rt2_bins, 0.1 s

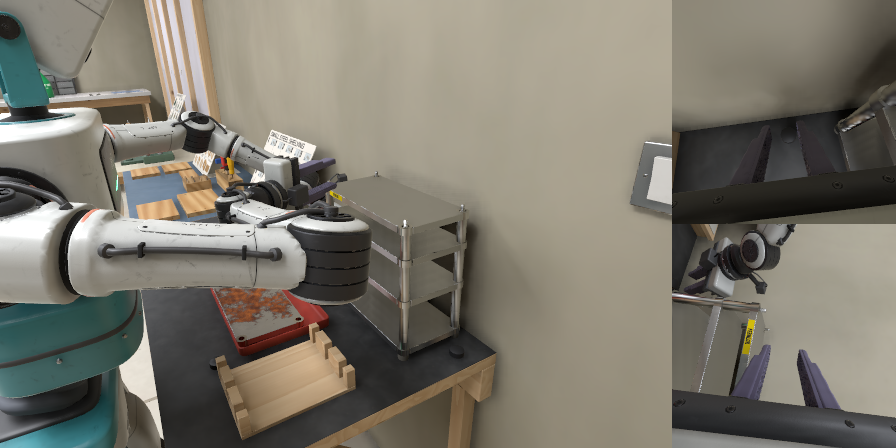R 539 80 353, 88 47 0, 0 0 100, 42. L 705 275 68, 56 -1 -83, 2 -100 3, 40. Base. Camera 192 -678 582, 39 84 -38, 89 -44 -5

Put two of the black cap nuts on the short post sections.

0 129 125 128 129 140 128 172 128 127 126 129 128 129 176 128 128 128
